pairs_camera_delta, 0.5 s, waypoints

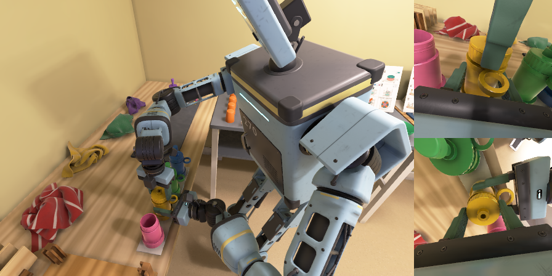R -164 193 718, 0 79 61, 93 23 -29, 59. L -165 235 749, -94 -6 35, 32 -58 75, 58. Base. Camera 718, 1 -79 -61

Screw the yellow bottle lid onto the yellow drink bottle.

R: position x=+1 y=+1 z=-1 rotation rx=-0.6 ry=+50.8 rz=+39.0 grip=-8 | L: position x=+0 y=+0 z=+0 rotation rx=-0.1 ry=+0.0 rz=+0.0 grip=-10 | base forward=+0 left=+0 turn_left=+0.0
